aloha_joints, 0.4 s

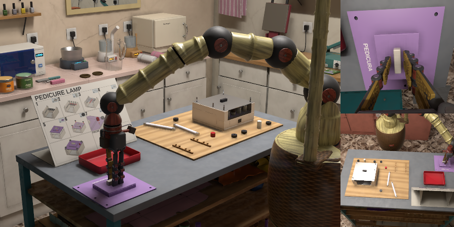R joints -48 48 21 55 0 55 -34, 540 570 44, 0 1 -100, -99 14 0, 30. Torso joints 264. Base. Camera -692 1731 844, 61 -73 -31, -77 -64 0
[-0.839, 0.834, 0.372, 0.965, 0.003, 0.955, -0.593, 0.22, 0.264, 0.000, 0.000, 0.000]

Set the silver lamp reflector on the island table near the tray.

[-0.839, 0.817, 0.367, 0.972, 0.003, 0.970, -0.594, 0.22, 0.264, 0.000, 0.000, 0.000]
